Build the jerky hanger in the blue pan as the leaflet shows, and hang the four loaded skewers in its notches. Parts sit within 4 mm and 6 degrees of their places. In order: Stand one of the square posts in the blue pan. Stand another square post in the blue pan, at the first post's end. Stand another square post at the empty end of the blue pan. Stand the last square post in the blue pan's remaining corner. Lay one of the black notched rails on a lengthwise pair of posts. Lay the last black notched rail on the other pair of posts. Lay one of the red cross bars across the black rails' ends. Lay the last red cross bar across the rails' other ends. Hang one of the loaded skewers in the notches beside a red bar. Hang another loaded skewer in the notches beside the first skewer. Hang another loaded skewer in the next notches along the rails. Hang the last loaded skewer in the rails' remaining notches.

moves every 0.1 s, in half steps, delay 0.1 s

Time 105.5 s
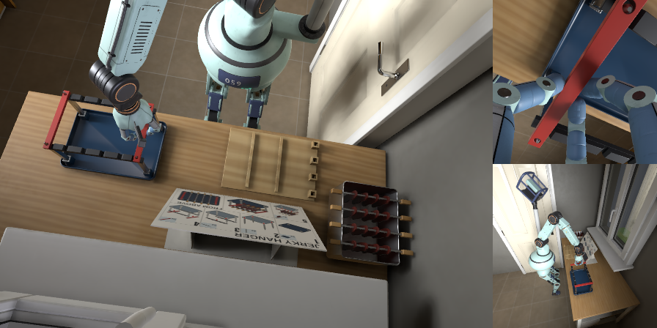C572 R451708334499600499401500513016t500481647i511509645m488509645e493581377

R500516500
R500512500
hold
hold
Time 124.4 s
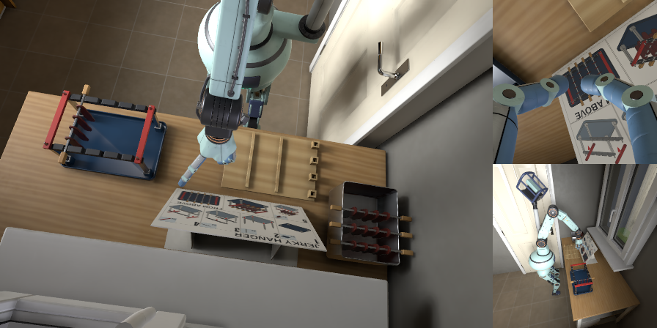C572 R507697311495600493522494403079t500484647i513508647m403556627e519574377

R604514471498524499500
R605512473498524499500
R605510473498524499500
R605508473498522499500
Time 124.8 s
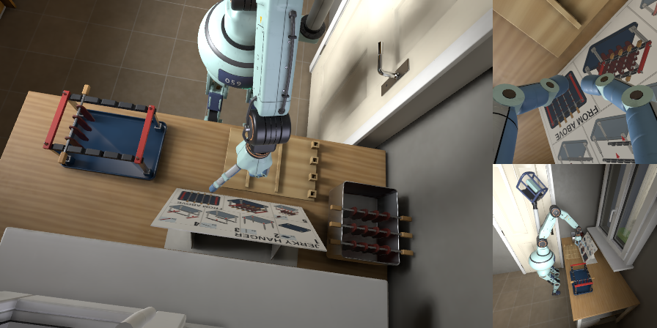C572 R530700305494600493504493400079t500484647i513508647m403556627e528578371

R605506473498522499500
R606506472499524498500
R606508470499524498500
R604508471498524499500
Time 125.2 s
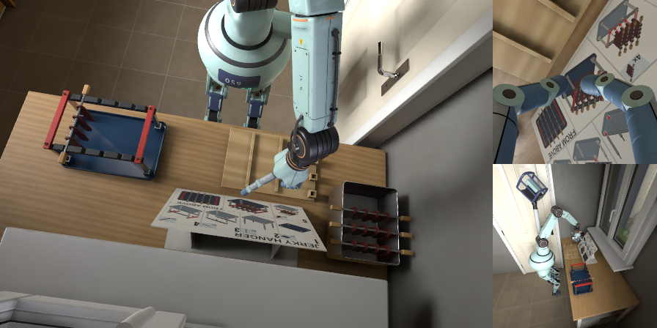C572 R553702298493600493487492401079t500484647i513508647m403556627e538583365

R605508473498524499500
R605510473498522499500
R606512470498522499500
R604512471498524499500
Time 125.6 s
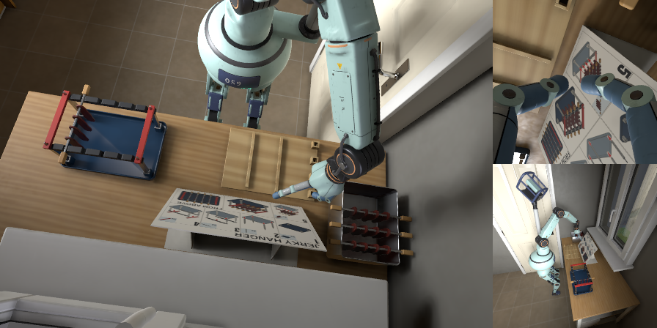C572 R576704292492599493469491405079t500484647i513508647m403556627e550591359

R605512473498524499500
R605512473498522499500
R605510473498522501500
R601510474498522501500
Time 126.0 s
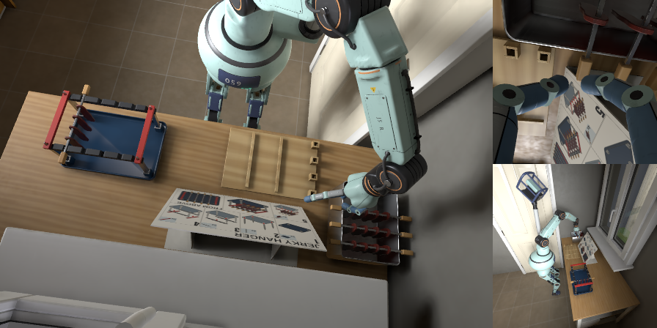C572 R598706286491599494453490412079t500484647i513508647m403556627e562603354

R592510474498520499500
R571508479498516499500
R548504487498510499500
R525502493
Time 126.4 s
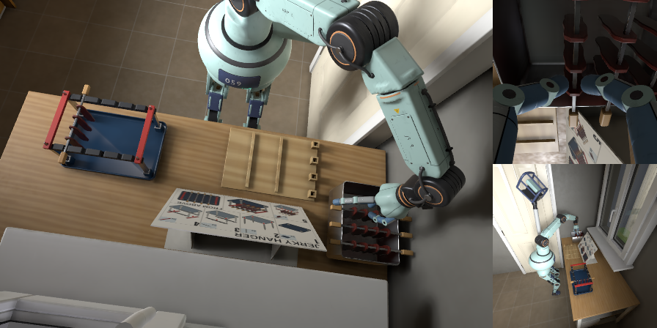C572 R618708281490599494440489420079t500484647i513508647m403556627e574619350

hold
R500500500500500500500
hold
hold
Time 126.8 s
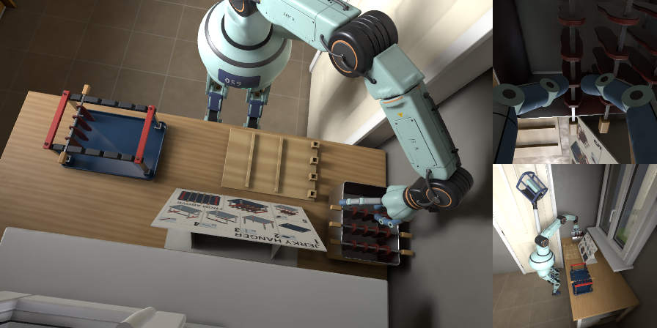C572 R621708280490599494439489422079t500484647i513508647m403556627e576622349

R500510500
R500520500
R499528498
R499530498
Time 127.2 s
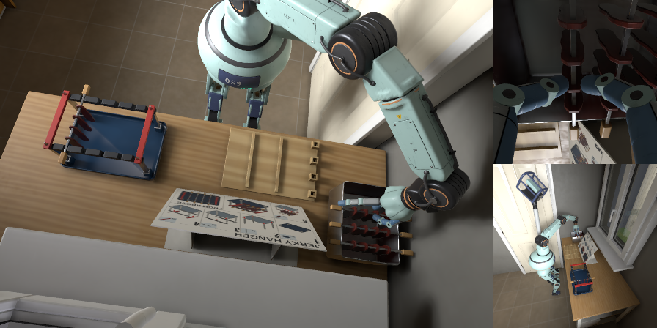C572 R621711280490599494439489422079t500484647i513508647m403556627e576623349

R500528500
R500522500
R498514501
R500508500
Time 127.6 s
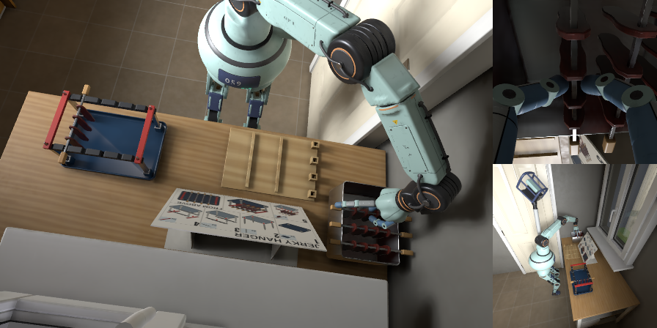C572 R621717280490599494439489422079t500484647i513508647m403556627e577626348

R500502500
hold
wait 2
Rt500506500i496498500
hold
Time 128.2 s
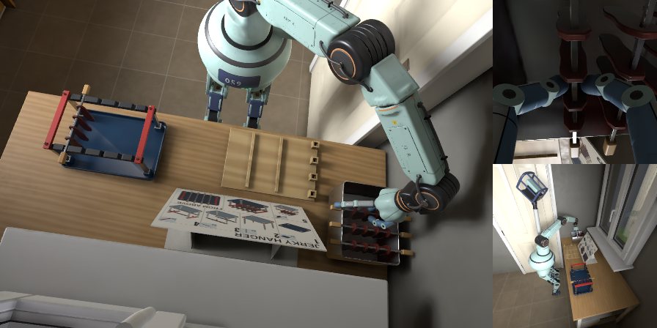C572 R621717280490599494439489422079t500484647i513508647m403556627e577627348

hold
Ri496497499
Ri496497499
Rt500502499i496496499
Ri496496499
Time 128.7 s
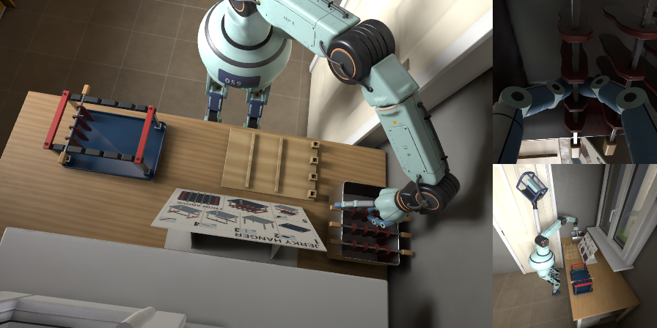C572 R621717280490599494439489422072t500489647i509506648m403556627e577627348

Rt500503498i495495497
Ri494494496
Rt500504498
hold
hold
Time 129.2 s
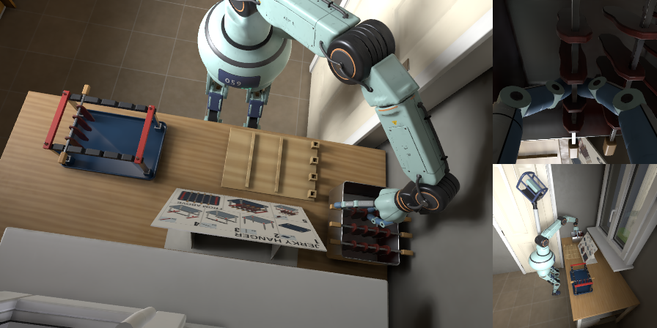C572 R621717280490599494439489422071t500489647i508505647m403556627e577627348

R494486502
R490472503
R486462502
R486460502
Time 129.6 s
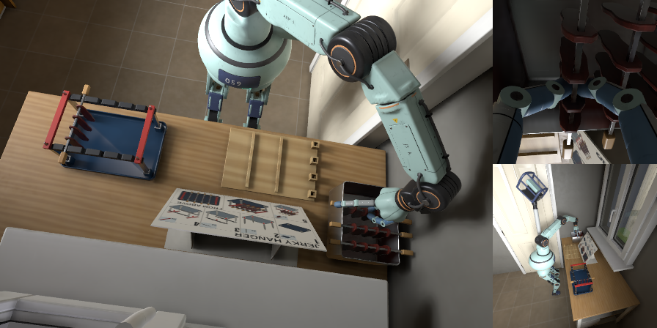C572 R620714280490599494439489422071t500489647i507505647m403556627e576624349

R492448502
R497434503502498499500
R490420509502492499500
R479414516502486499500
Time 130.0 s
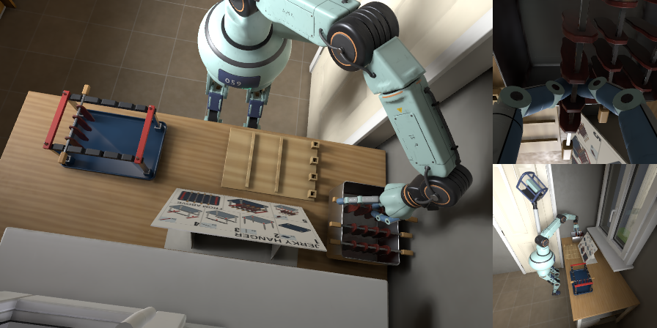C572 R618703280490599494439489421071t500489647i507505647m403556627e574617350

R457424524500482500500
R435440529502478499500
R415456530502476499500
R401470532502476501500
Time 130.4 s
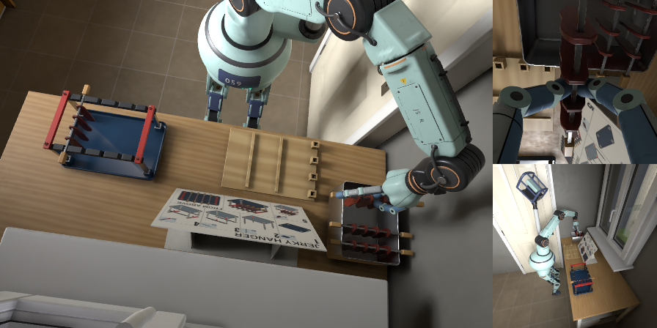C572 R609687285492599493450490414071t500489647i507505647m403556627e566601357

R395480532502476501500
R395486532502478499500
R394488530502480499500
R392490530502478501500
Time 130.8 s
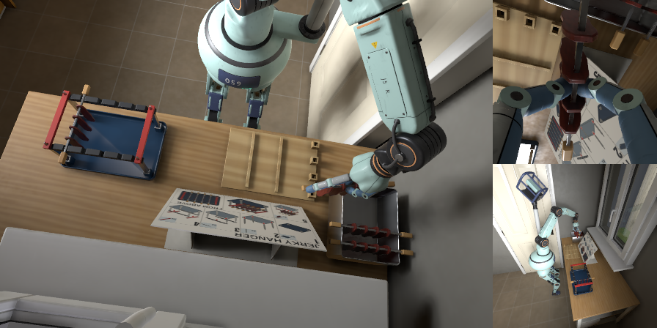C572 R587683292493599493466491406071t500489647i507505647m403556627e551586365

R394492530502478501500
R394492528502480501500
R392492528502480501500
R392492530502478501500
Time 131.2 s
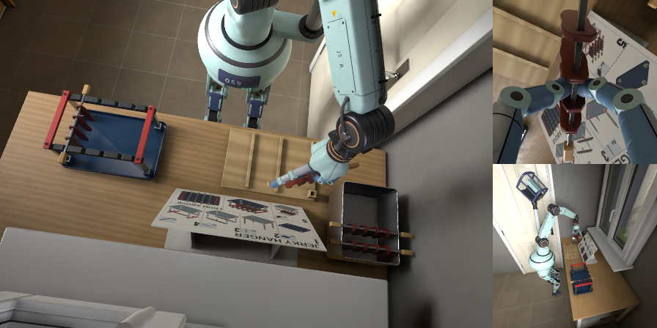C572 R563681299494600493482492402071t500489647i507505647m403556627e539577374

R392492530502478501500
R394492528502478501500
R394492528501478502500
R395494527501478502500
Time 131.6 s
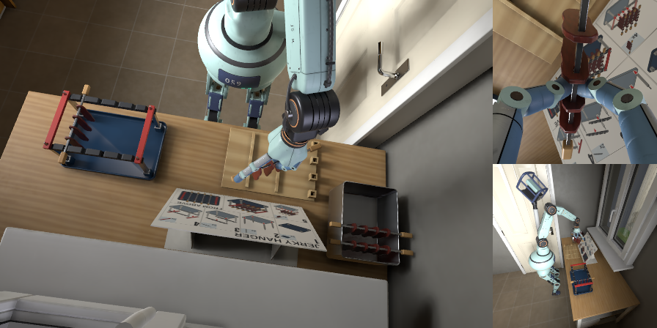C572 R540679305495600493499493400071t500489647i507505647m403556627e530572382

R394492530502476501500
R392492528502476501500
R392494528501476502500
R394494530501476502500
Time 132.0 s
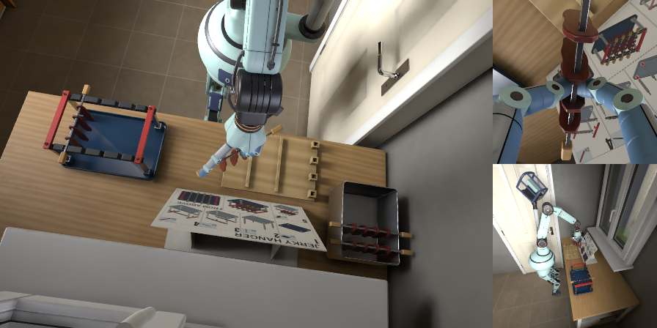C572 R516678312496600493516493402071t500489647i507505647m403556627e523569389

R394494530503476503500
R394496530503476503500
R394498528501476502500
R392500528501476502500
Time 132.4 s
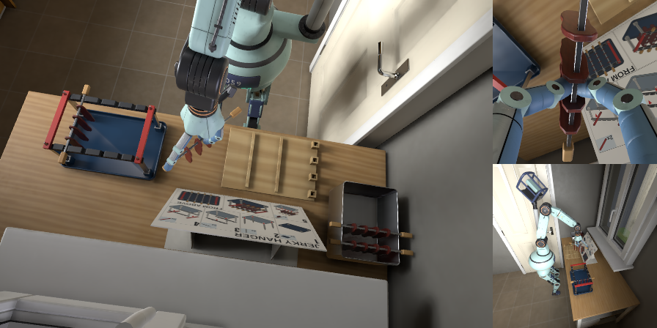C572 R493677319497600493534494406071t500489647i507505647m403556627e518568392

R392504530501476502500
R392508530501476502500
R394512528501476502500
R394516528501476504500
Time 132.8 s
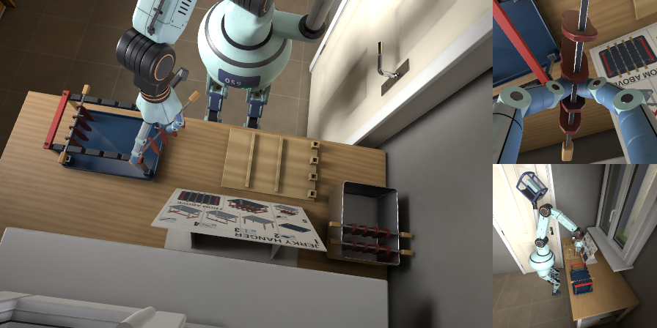C572 R470678325498600492550494414071t500489647i507505647m403556627e512569391

R395526527501478504500
R397532527501478504500
R399540524501476502500
R402548521501476502500
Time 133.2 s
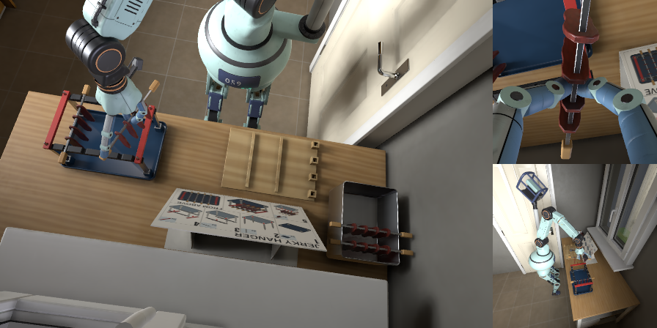C572 R447683332498600492564496424071t500489647i507505647m403556627e500573387

R406558518501478504500
R413562516501478504500
R422562512501480502500
R436558508499482502500
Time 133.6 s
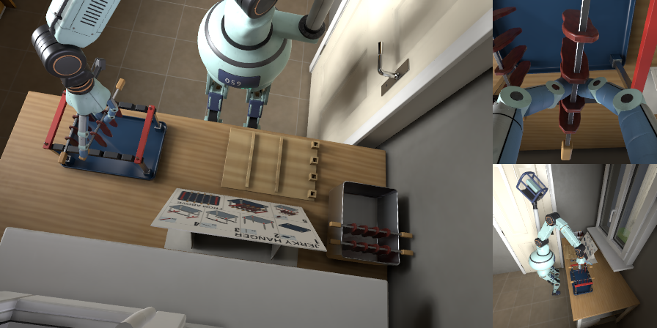C572 R427695336498600493577497436071t500489647i507505647m403556627e485582382

R454546506499486502500
R470530504501492502500
R485514500501496502500
hold
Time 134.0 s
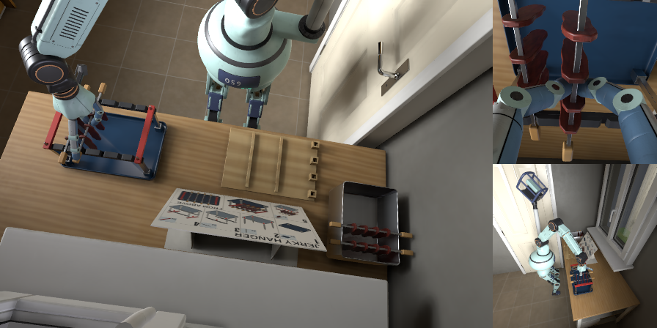C572 R416705338498600492583497444071t500489647i507505647m403556627e475590379

hold
hold
R502506499500498500500
R502512501
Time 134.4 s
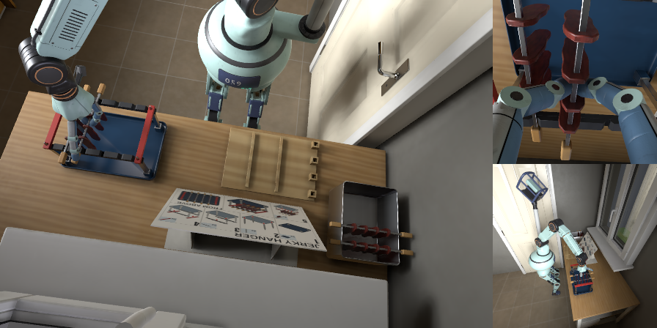C572 R415705338498600492583498445071t500489647i507505647m403556627e475590379

R502516501498498501500
R500518500
R500516500
R500512500
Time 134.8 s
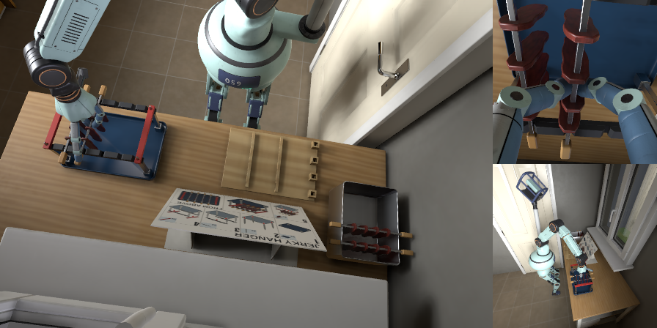C572 R415709338498600492584497446071t500489647i507505647m403556627e474591378

R500510500
R500508500
hold
hold
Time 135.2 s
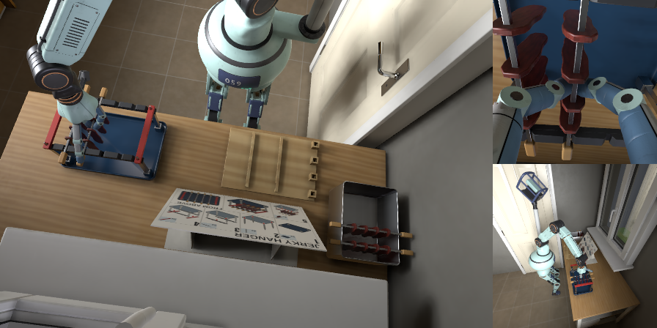C572 R415711338498600491584497446071t500489647i507505647m403556627e473593378

hold
Rt500496499i504502500
hold
Rt500496499
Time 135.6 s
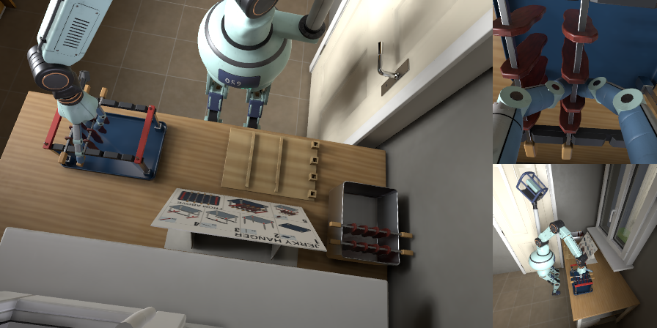C572 R415711338498600491584497446072t500489647i508505647m403556627e473593378

Rt500495500i504502500
Rt500498501
hold
Rt500501501
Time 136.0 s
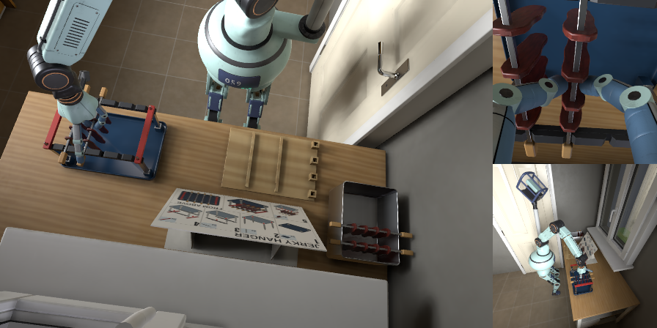C572 R415711338498600491584497446079t500483646i512507647m403556627e473593378

hold
hold
hold
hold
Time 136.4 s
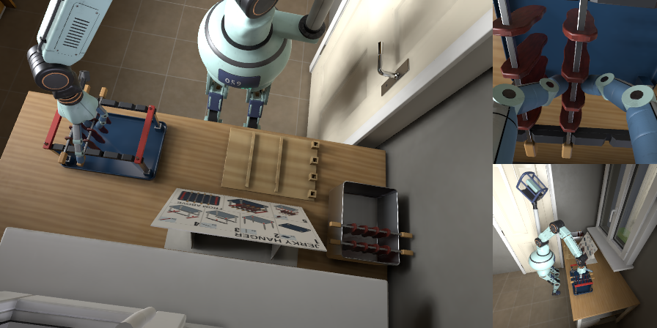C572 R415711338498600491584497446079t500484647i513508647m403556627e473593378

hold
hold
R500480500
R505460497
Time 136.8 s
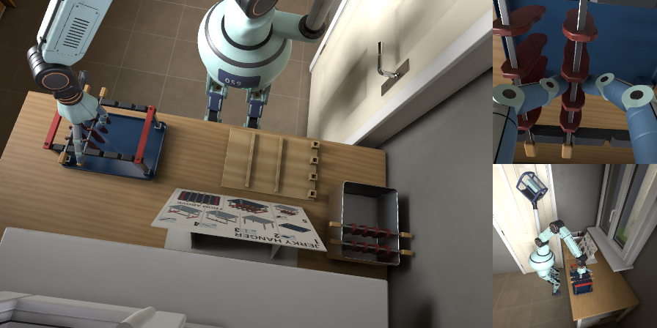C572 R415711338498600492584497446079t500484647i513508647m403556627e473593378

R534454487502508499500
R569460478501516498500
R589466471499522498500
R599474466499524498500
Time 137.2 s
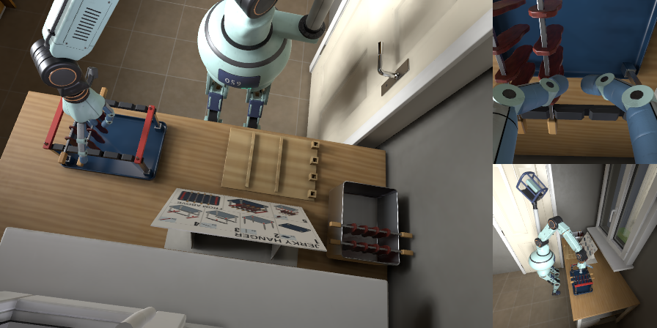C572 R425702335498600492580497440079t500484647i513508647m403556627e480587379

R603478465499524496500
R603480465499524496500
R603482465501524496500
R604484465501524496500
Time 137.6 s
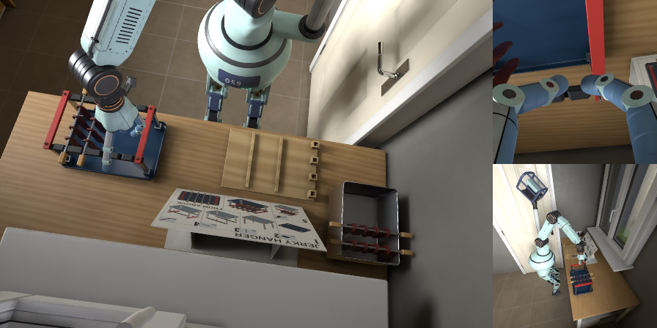C572 R447697327497600492567496426079t500484647i513508647m403556627e493579379

R603486467499524498500
R603488465499524498500
R603490465499524496500
R603494465499524496500
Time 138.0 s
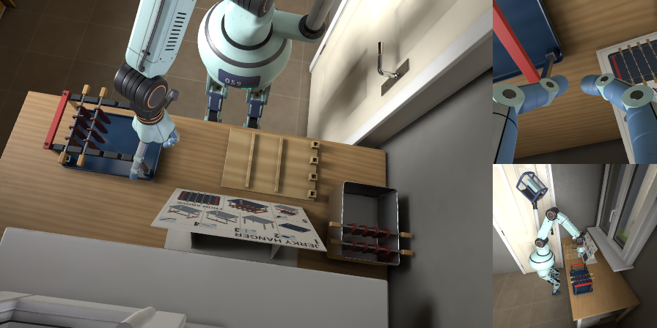C572 R470694319497600492553495415079t500484647i513508647m403556627e505575380

R603496465497524497500
R604502465497526497500
R603506465499526496500
R603512465499524496500
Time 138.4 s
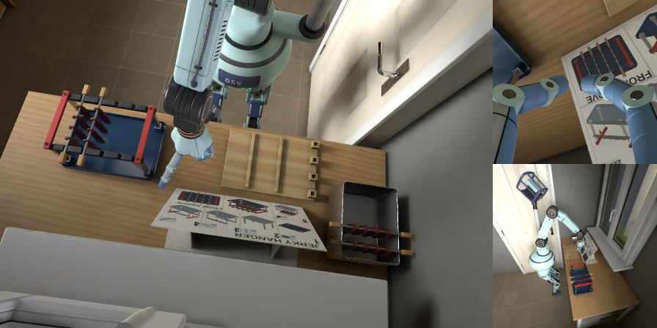C572 R493694311497600491536493407079t500484647i513508647m403556627e513574379

R603516465498524499500
R603520465498524499500
R604520465497524497500
R603518465497524497500
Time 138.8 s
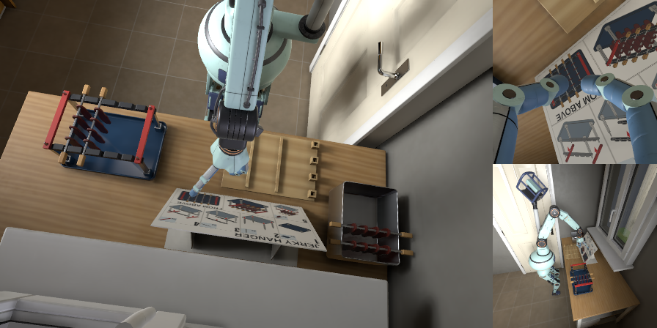C572 R515697303496599490518491402079t500484647i513508647m403556627e521576374

R601514466498524499500
R603512465498524499500
R604508465497524497500
R604508465497526497500
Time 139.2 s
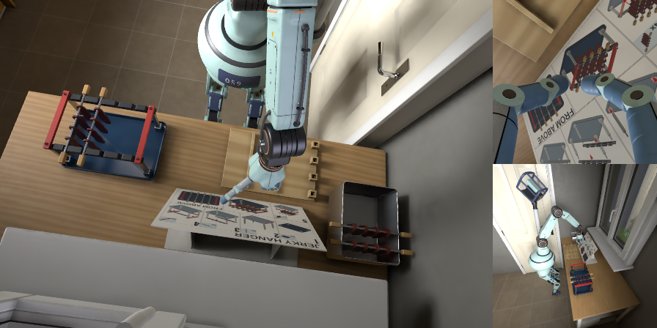C572 R537700296496599489500489401079t500484647i513508647m403556627e530580367

R605508466498526499500
R603508465498524499500
R604510465496524499500
R603510465496524499500
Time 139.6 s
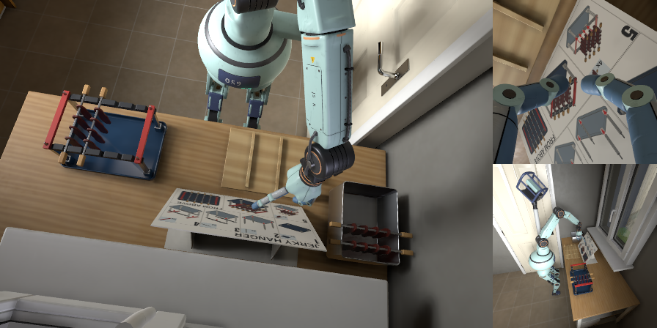C572 R560702288494599489481488403079t500484647i513508647m403556627e540586361

R603510467498524499500
R603512465498524499500
R603514465496524499500
R603514465496522499500
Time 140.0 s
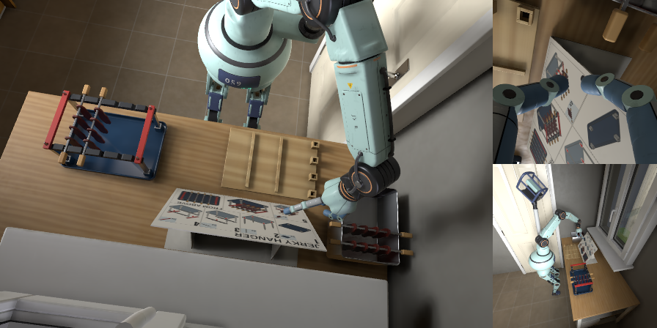C572 R583704280492599488463486408079t500484647i513508647m403556627e552596354

R603512467498522499500
R603512465498524499500
R601512466496524499500
R593512468496520499500
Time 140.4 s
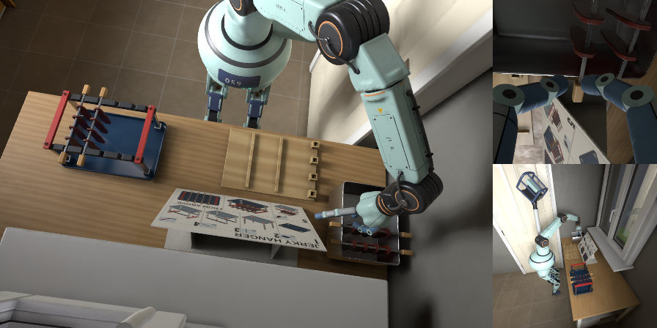C572 R605707272490599488448485416079t500484647i513508647m403556627e566612349

R572508475496516499500
R549504481498512499500
R524500490
hold
